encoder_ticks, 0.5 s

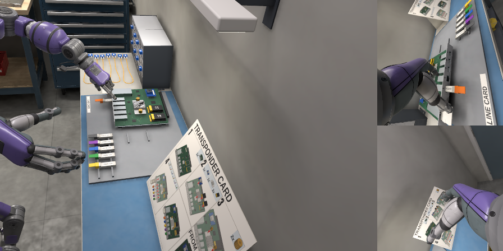R joints 38 75 41 139 -115 95 -42, 421 -356 414, 86 43 -26, 35 -89 -30, 96, tips 15 -12 123, 21 106 124, 4 106 125, -13 107 122. L joints 120 78 -108 110 79 -33 -24, 522 315 78, 33 21 -92, -60 80 -4, 59, tips 15 4 125, 15 -98 126, 6 -43 74, -10 -40 66. Torso joints 440. Base. Camera 487 -845 815, 28 74 -61, 96 -27 11
2484,2896,2511,3629,742,3131,1565,96,15,-12,123,21,106,124,4,106,125,-13,107,122,3409,2939,823,3305,2948,1668,1778,59,15,4,125,15,-98,126,6,-43,74,-10,-40,66,440,0,0,2048

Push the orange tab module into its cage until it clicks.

2483,2895,2511,3630,742,3131,1565,96,15,-12,123,21,106,124,4,106,125,-13,107,122,3366,2941,874,3363,2697,1554,2407,60,15,4,125,15,-99,126,6,-43,73,-10,-40,66,441,0,0,2048
